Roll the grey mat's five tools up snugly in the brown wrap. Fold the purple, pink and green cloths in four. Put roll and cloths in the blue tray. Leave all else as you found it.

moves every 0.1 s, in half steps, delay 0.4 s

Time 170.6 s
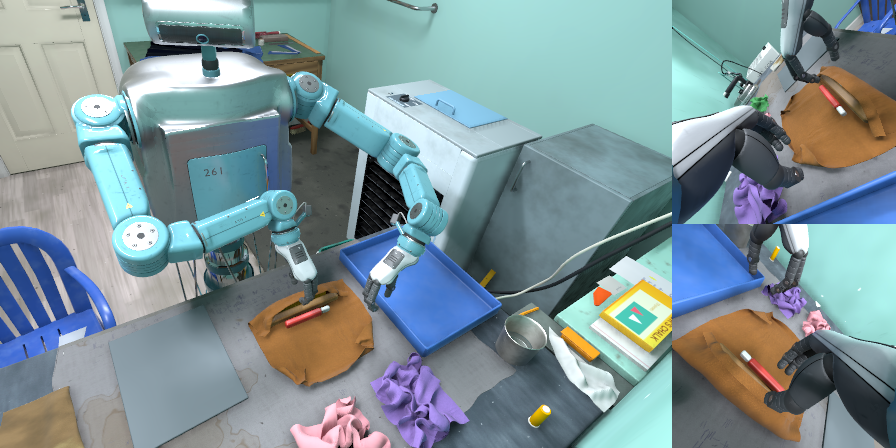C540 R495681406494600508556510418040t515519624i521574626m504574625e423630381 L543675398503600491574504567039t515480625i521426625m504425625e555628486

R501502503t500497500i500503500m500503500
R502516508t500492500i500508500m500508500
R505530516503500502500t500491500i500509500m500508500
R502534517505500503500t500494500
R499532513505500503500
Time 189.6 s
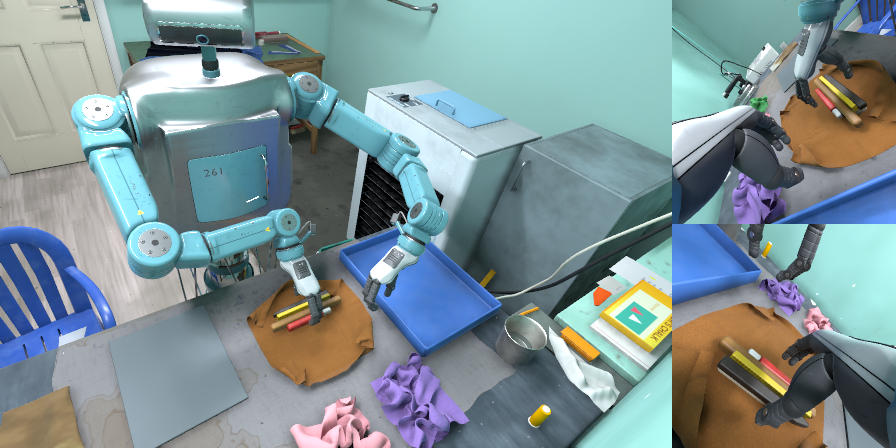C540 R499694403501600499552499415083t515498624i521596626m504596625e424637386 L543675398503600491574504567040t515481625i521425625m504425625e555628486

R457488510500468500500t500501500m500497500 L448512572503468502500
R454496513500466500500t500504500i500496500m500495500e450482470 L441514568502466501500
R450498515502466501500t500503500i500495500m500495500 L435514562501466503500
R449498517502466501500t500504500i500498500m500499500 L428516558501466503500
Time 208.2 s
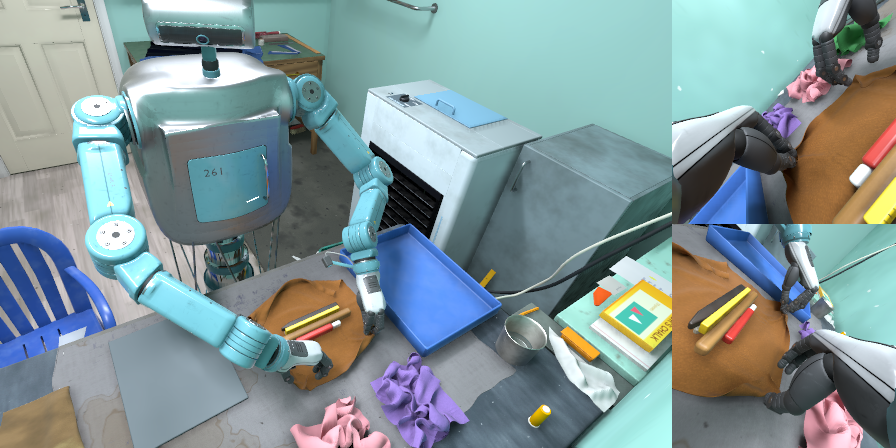C540 R501694357506600500593495537042t515518624i521575626m504576625e415625375 L538692387508597477467524591000t513460625i521453625m503453626e542651492

R498516499
R500516500
R501512498
hold
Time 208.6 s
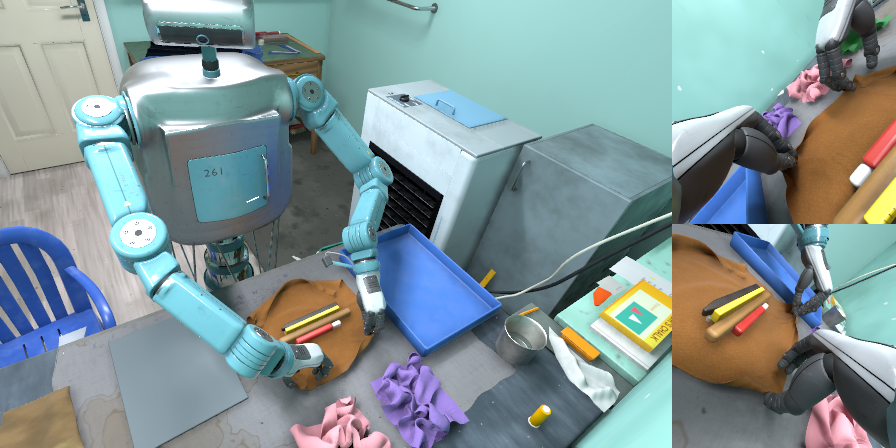C540 R501698357505600499588496547042t515518624i521575626m504576625e423627380 L538692387508597477467524591000t513460625i521453625m503453626e542651492

R500504500
Rt499500501
hold
R498504499t499501500i500498499
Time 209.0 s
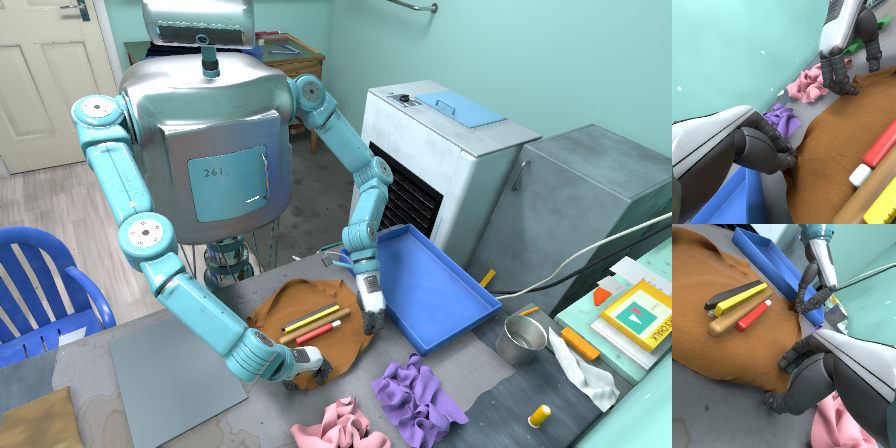C540 R501700357505600498588497547043t516518624i521575626m504576625e425628382 L538692387508597477467524591000t513460625i521453625m503453626e542651492

R497504498t500507499i500493499m500497499
R495504497t500514497i500490498m500495499
R495504497t501522495i500486497m500492498 L500500500
R495502497m500493499
R495500497t501517495i499489497m500492498
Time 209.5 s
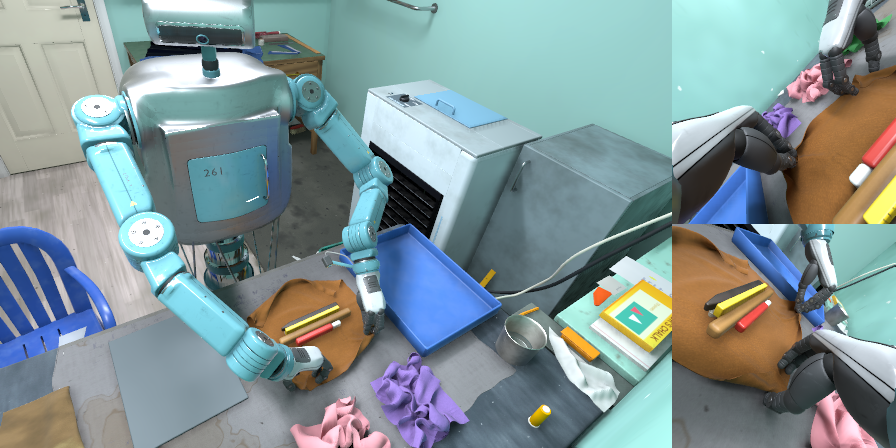C540 R501700357504600498588497547041t516518624i521574625m504576625e425628382 L538692387508597477467524591000t513460625i521453625m503453626e542651492

R495500497t501512497i499491498m500493499
R495500497i500492498m500494499
R495500497t501508497i500492498m500495499
R495500497t501510496i500490497m500495499
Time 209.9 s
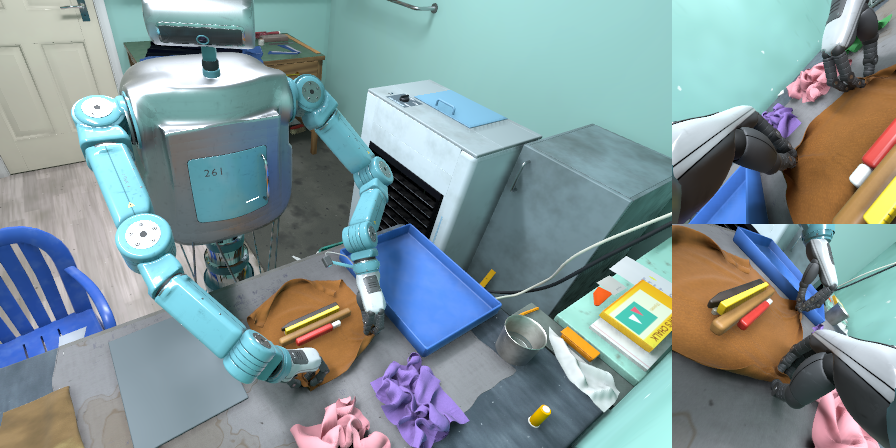C540 R500700356505600498588497547009t517539620i521559622m504567623e424628381 L538692387508597477467524591000t513460625i521453625m503453626e542651492

R495500497t501511496i499489497m500495500
R495500497
R495500497t501513495i499487496m500496500
R495500497t501514494m500495499
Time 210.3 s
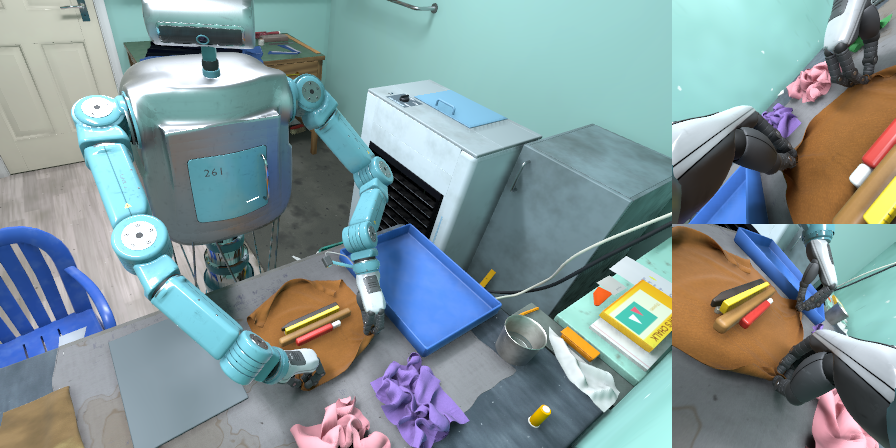C540 R499700356505600498588497547000t517543620i521557623m504560622e423628380 L538692387508597477467524591000t513460625i521453625m503453626e542651492

R495502497t501515494i500486495
R495502497m501496499
Rt502516494i500485494m501496499
hold
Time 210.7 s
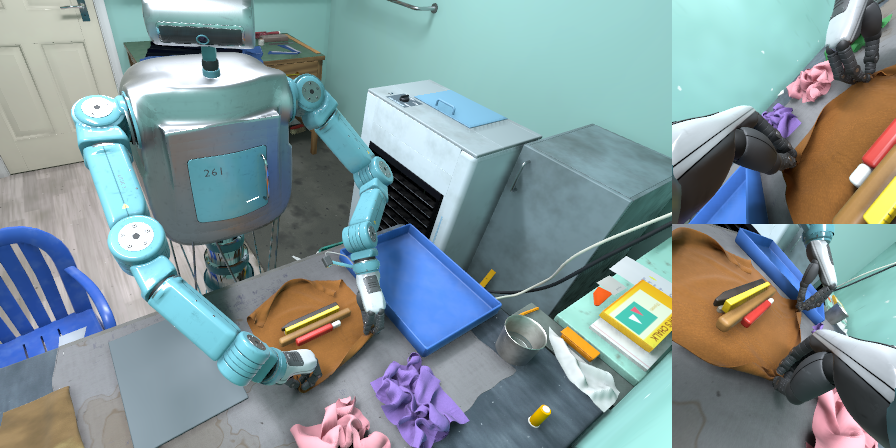C540 R498700355505600498588497547000t516542621i520556624m504556623e422629380 L538692387508597477467524591000t513460625i521453625m503453626e542651492

R497502501t501517493i499484493m500496498
Rm500495498
Ri499483493
hold
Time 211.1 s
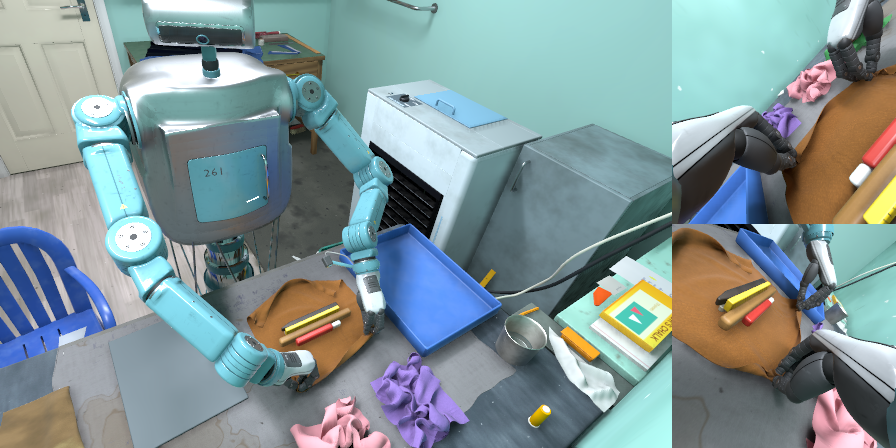C540 R497700355505600498588497547000t517543621i521556625m505554623e421629379 L538692387508597477467524591000t513460625i521453625m503453626e542651492

Rt502517492
Rm500495498
Rt502518492
Ri500482493
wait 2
Rt502519491i500482492m500495497
R497494501 L503496502
R496482507498500499500 L511486509
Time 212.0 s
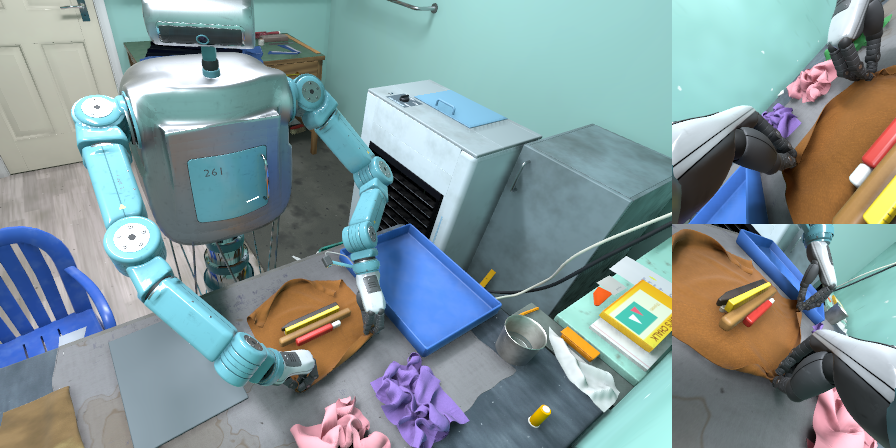C540 R497700355505600499588496547000t516543622i520556625m504553624e420629379 L538692387508597477467524591000t513460625i521453625m503453626e542651492

R493470512495500497500m501495498e452478466 L514478515e519482515
R490466517493500496500e448472466 L513476519
R488468521494500494500e448472471 L513478519
R488468521492500493500e452474475 L512478520
R486472522490500494500 L509480521
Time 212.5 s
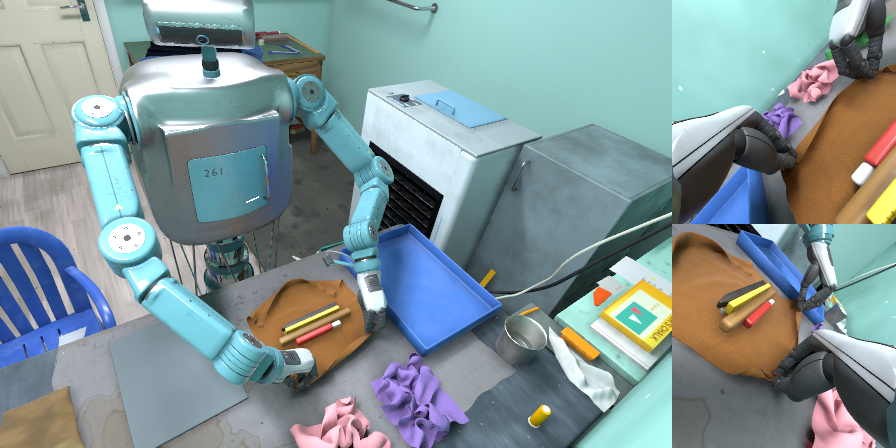C540 R497699355505600498588497547000t516543622i521555625m504552623e418628377 L538692387508597477467524591000t513460625i521453625m503453626e542651493

R484474525488500493500 L505480524
R481478526488500493500 L501482526
R480480528488500493500 L497484530
R480484528488500493500 L493486533
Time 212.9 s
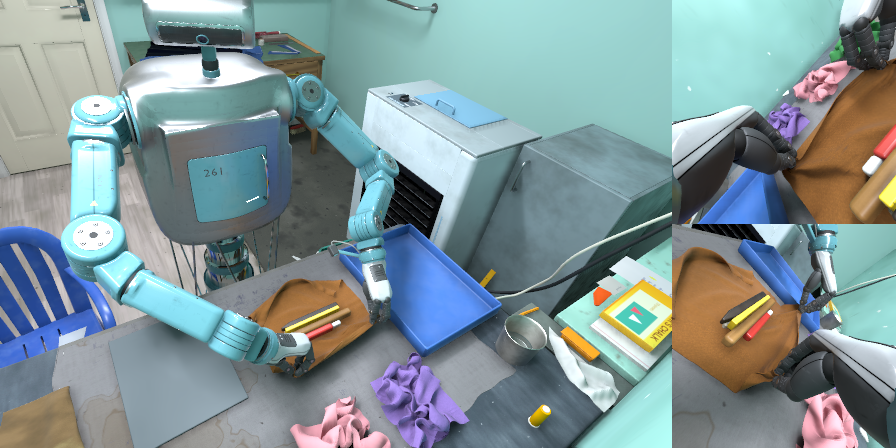C540 R495692360509599493588496547000t517543622i521555625m505553624e407622371 L541686392508597477467524591000t513460625i521453625m503453626e546647496

R478488527490500494500 L490488534
R478492527490500494500 L488490534
R479498529488500493500 L485496535
R479502529488500493500e477490496 L485502535
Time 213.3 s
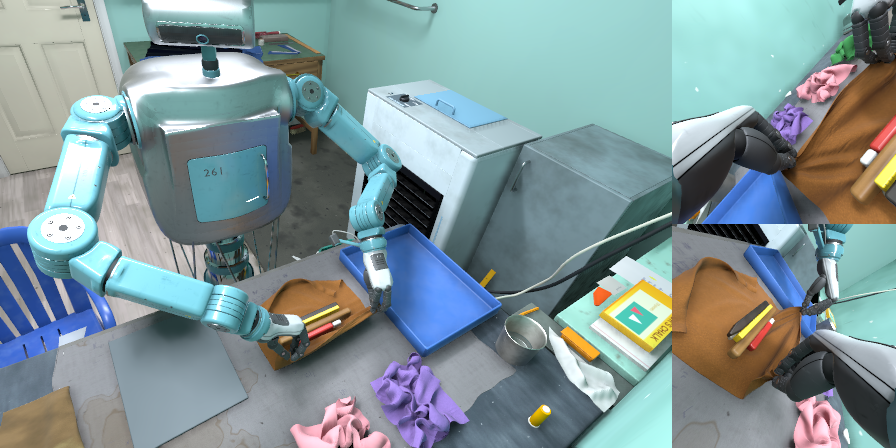C540 R491687365514598484588496548000t516543622i521555625m505554625e398616367 L541682397508597477467524591000t513460625i521453625m503452626e548645501

R480504528490500494500e473506499 L483506534
R481506526490502494500e471524502 L483508534
R482510524490502494500 L484512532
R483512522490500494500 L484516532
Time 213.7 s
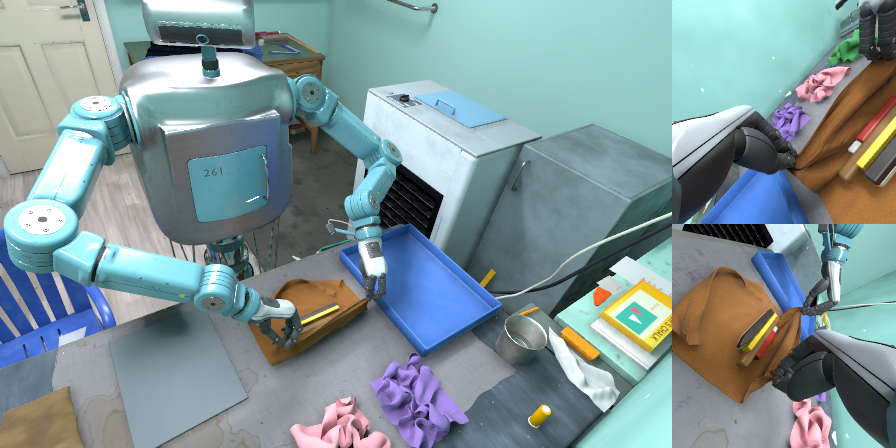C540 R487685372519595476587495549000t516544622i521555625m505554625e393612365 L538680404508597477467524591000t513460625i521453625m503452626e549644507

R482514520490500494500 L483520530
R483516518491502495500 L486524529
R485520514491502495500 L488528525
R487520511493502496500t502518492 L490528522
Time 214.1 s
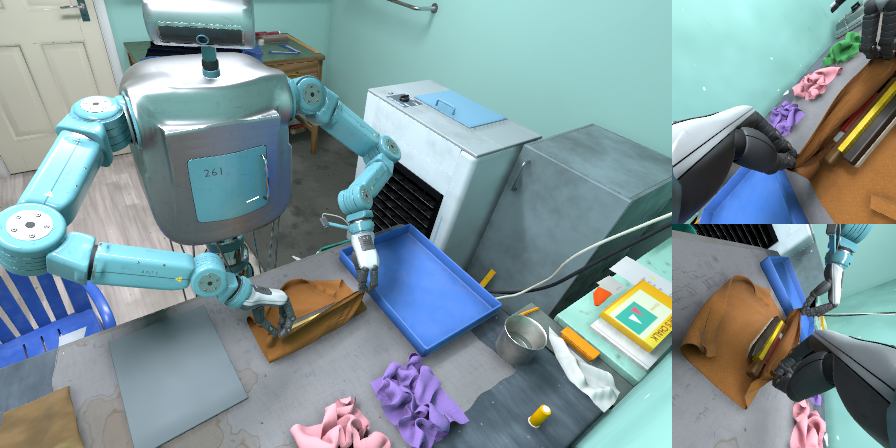C540 R484685378524592469587494549000t516544622i521555625m505554625e387615366 L534682411508597477467524591000t513460625i521453625m503452626e548644513

R489518508494502499500 L491526516
R491516504494502499500 L495522513503500499500
R492514502494502499500 L497522510504500500500
R495514502 L498522508506498501500
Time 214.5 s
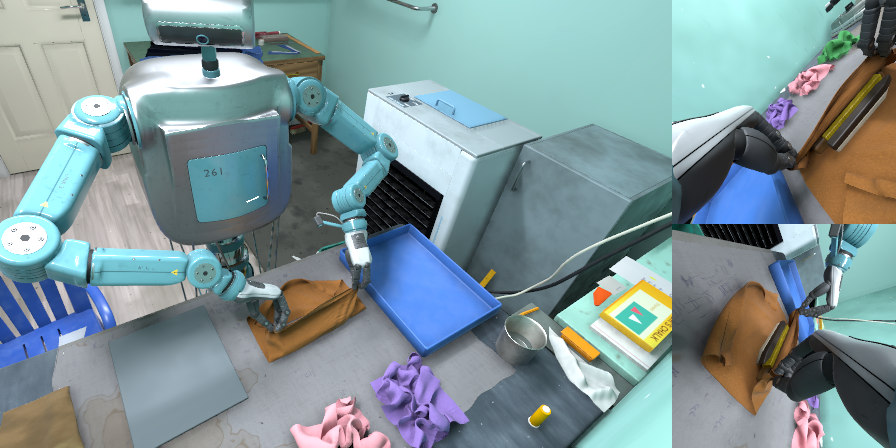C540 R481688383528589464587493550000t516544622i521555625m505554625e382623368 L530686416508597477467524591000t513460625i521453625m503452626e547644518

R496516500497500498500 L500524504506498501500
R497516498 L501526503506500501500e501500494
R497516498 L502526501506500501500m502510494
R497512496499502502500 L503520502506500501500
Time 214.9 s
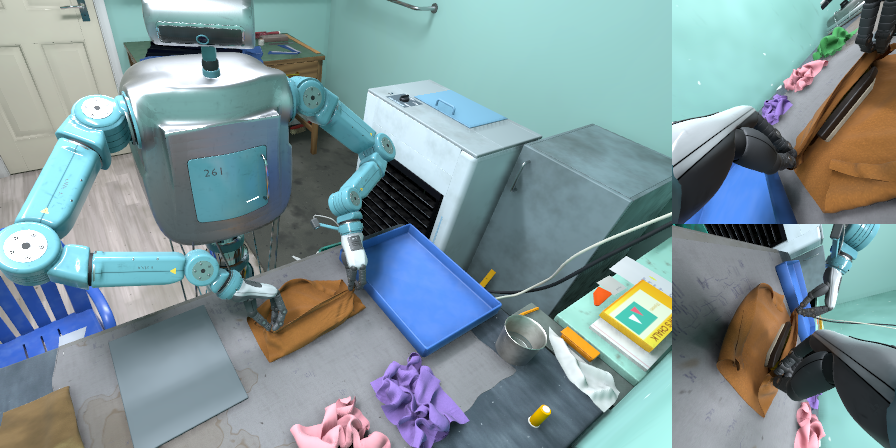C540 R479691385529587461587493549000t515544622i521555625m505555625e379628370 L529691419508597478467523592000t513460625i521453625m503452626e546646520

hold
Rm500492496
hold
hold
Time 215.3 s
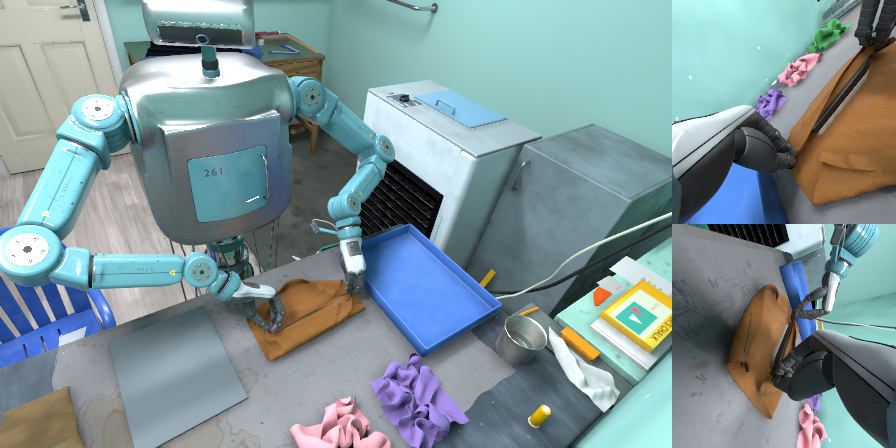C540 R478694386530586460586493550000t515544622i521555625m505555625e378630371 L528695419507598482467520592000t513460625i521453624m503451627e545646518

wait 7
R498504495t503517492i499484493 L499504502t504476490i498514493m499511494
Rt502509497i499490496m500496498 L494504503t503483494i499508496m499507496
R497502494t500495501i499502499m499503500 L493504505t503498499i500495500m500496498
R494502494t500491502i499504500 L492504507t502500500i500496501m502497499
R494502494t501484502i500511500m499509500 L493502508t502507500i499490500m502493498
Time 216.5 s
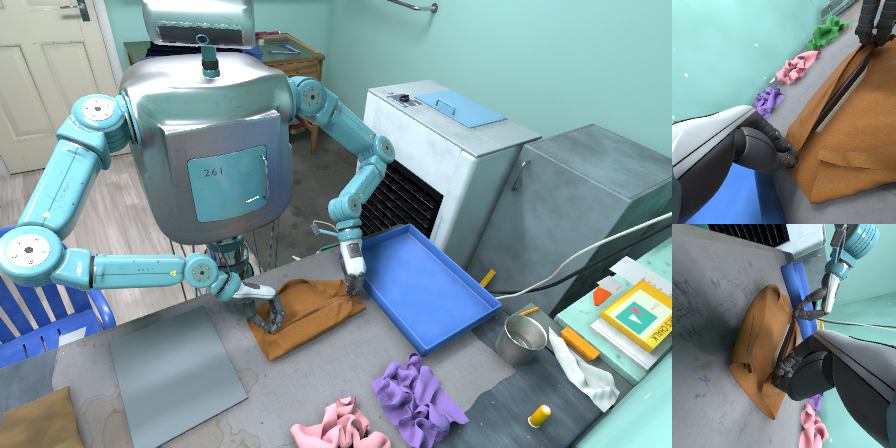C540 R478694386530587460586493550000t515544622i521554625m505555625e379631371 L528696419506598483467518593000t513459625i521453625m505450627e545646518

R493502496t501485502i500511501m500510500 L494500506t503513500i499485500m502488499
Rt500492500i500507500m500507500 Lt503516499i499483498m501487499
Rt500498500i500502500m500502500 Lt501509500i500490500m500493500
Lt499502500i500498500
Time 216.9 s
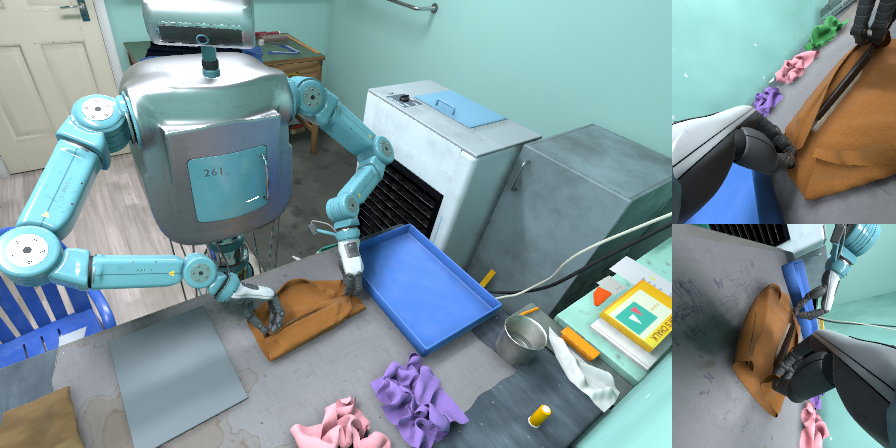C540 R477695386530587460587494549004t515538623i521557625m504558625e378631371 L527697420506598484467517593000t513459624i522448626m504446626e545647518

Li500502501
Rt500499500i500501500m500501500 Lt499500500i500501500m499498500
R497492501504504500500t500496500i500504500m500504500 L499492502502502501500t500503500i500498500m500496500
R494482506510508503500 L499480506505504503500
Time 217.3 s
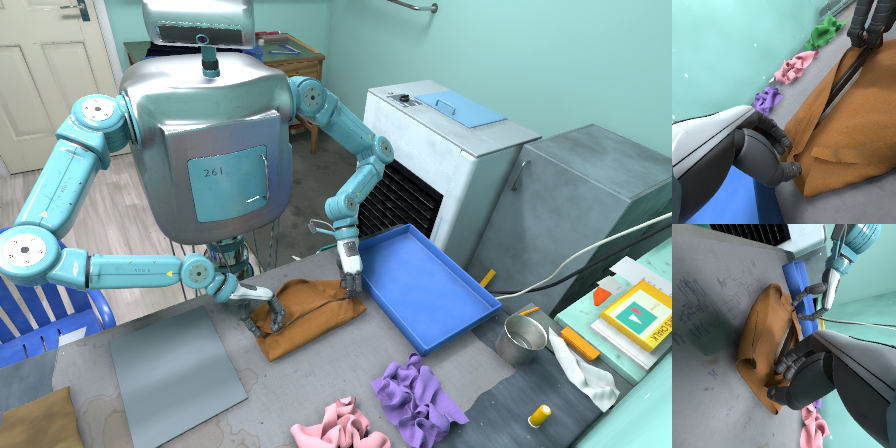C540 R476695385529587459587494549023t515528624i521565625m504566625e377631371 L526697421506598484466517593025t516474624i521432625m505434625e545647519

R491474511514514503500 L497472510510506503500
R489474515518520505500t500499500 L494470510511510504500
R490480517520526509500 L490476510511512504500
R495486518518528513500 L486484508511510504500
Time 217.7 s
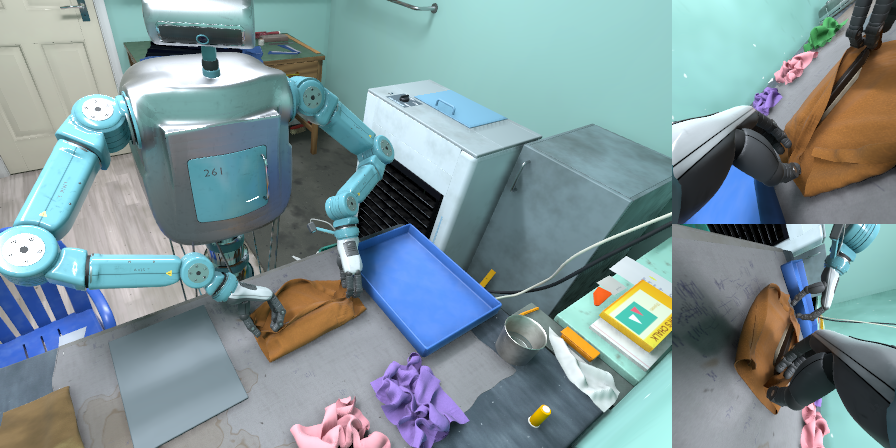C540 R476694385528587461588493548027t515526624i521568625m504568625e377630371 L526696421506599485467516593027t515474624i521432625m504432625e545647519

R501490519515530513500 L481490505511510504500
R504492518514530512500e532508500 L477492503510510503500
R505494519513532514500 L474494501508508502500
R507496520513532514500 L473496499507508499500
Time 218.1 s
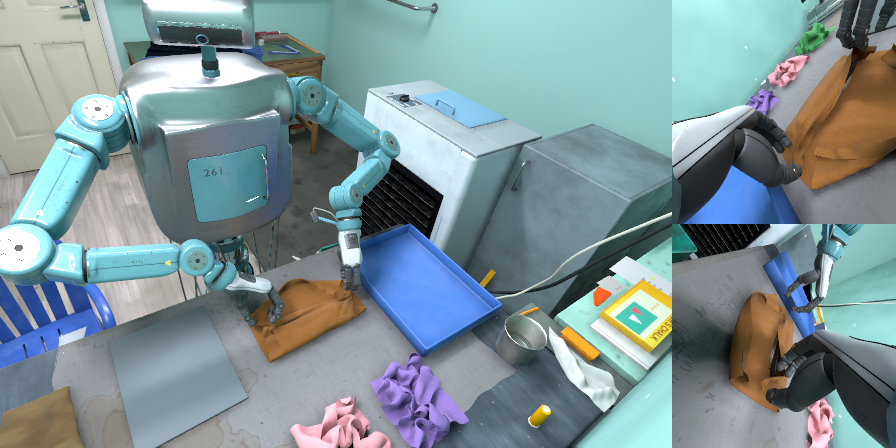C540 R473689389518593469594492532030t515524624i521569625m504570625e376630371 L524690424502600492473508596029t515475624i521431625m505431625e548642518

R507496520513532514500 L471496498509508500500
R508498518514532512500 L469498498508508502500
R509500521515530511500 L469500498508508502500
R510500524514532508500 L467500497508510502500
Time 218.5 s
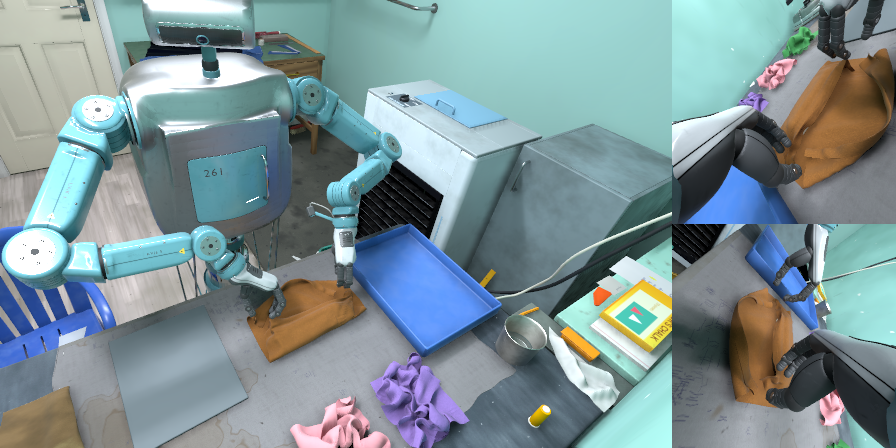C540 R474688393502597476600500510030t515524624i521569625m504570625e382632371 L519689425500600499480501598029t515475624i521431625m505431625e549642515

R509502525512532507500 L465500496511510501500
R509504528513532505500 L461502496511510501500
R513508530514532503500 L459504495511508501500
R515508531514532503500 L457506494511508501500
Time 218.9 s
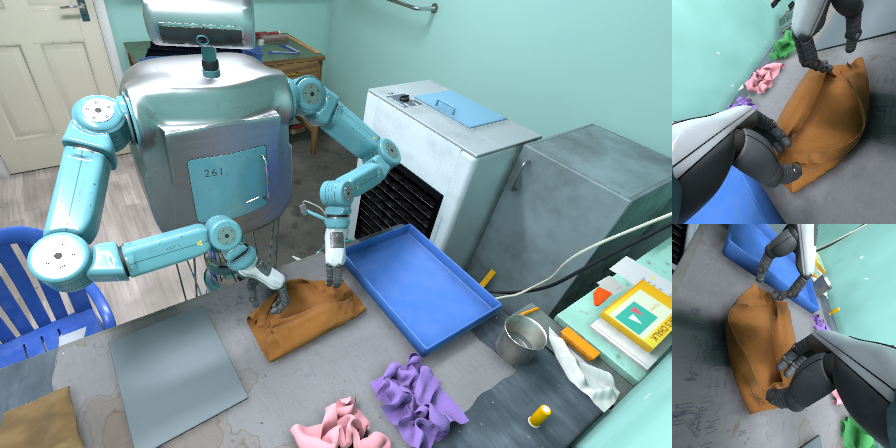C540 R475688398490599487599509487030t515524624i521569625m504570625e390635373 L513689425499600505486495599029t515475624i521431625m505431625e548645510

R514510528512528502500 L463506493509508500500
R511508522509520500500 L472504493507506499500
R506504515504512500500 L481504496504504500500
R503502506 L491502500
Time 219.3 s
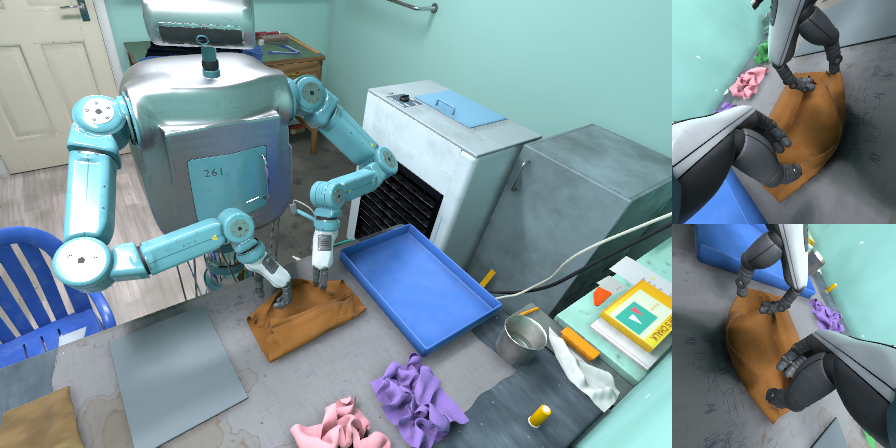C540 R477689405485599501593514465030t515524624i521569625m504570625e397640376 L504689424499599513493487599029t515475624i521431625m505431625e546648502

hold
R500500500
Rt500499500i500501500m500501500e500494496 Lt500501500i500499500m500499500
R500500500503500504500t500493500i500507500m500507500 L500500500506500501500t500507500i500493500m500494500
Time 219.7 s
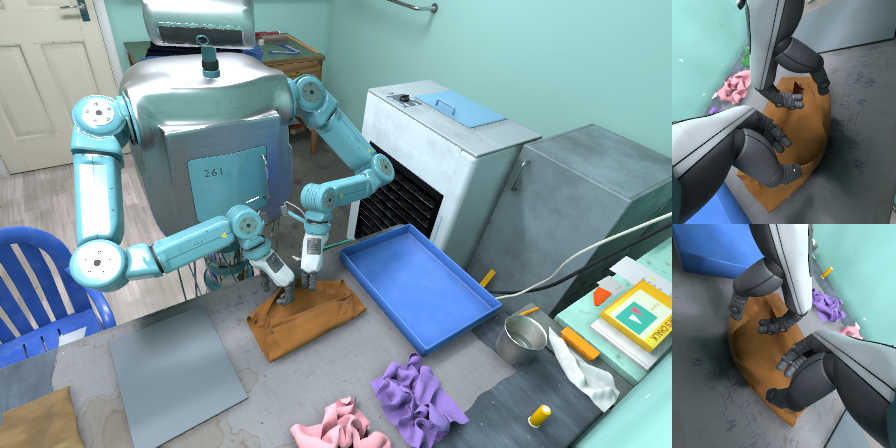C540 R479690409484598508587518454030t515524624i521569625m504570625e401644380 L499690423500599517496483598029t515475624i521431625m505431625e543651496

R501504503506500510500i500507500 L500502500513500501500t500508500i500492500m500493500
R501508503509500517500 L502508501518500501500
R501514503508500518500 L500514504520500502500
R501518503507500513500 L500518504516500500500
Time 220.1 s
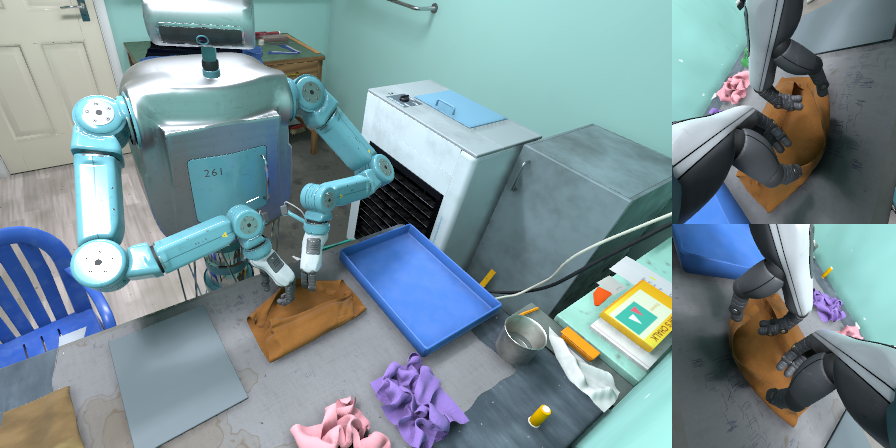C540 R479690409484598508587518454031t515524624i521570625m504570625e401643380 L499690423499598518497482598031t515476624i521430625m505430625e543651496

R500520504505500507500t500499500 L500520504
R500520504503500504500 L500522504503500499500
R501520503 L503522504
R495516504 L502516505e503496506
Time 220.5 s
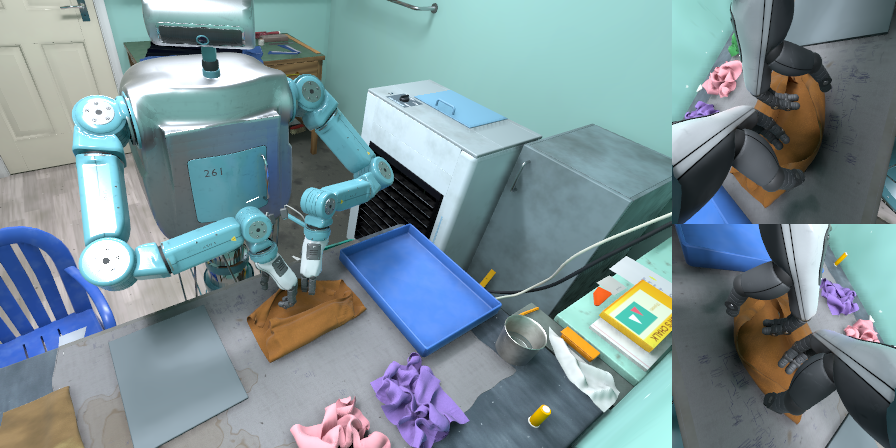C540 R479692410475596513585529455044t515518624i521576625m504576625e405643380 L499692424499596529497471596044t515483624i521423625m504424625e542651492

R490510506 L502508513
R484504507 L503502515
R482502508 L504502518
R479500504 L505500519
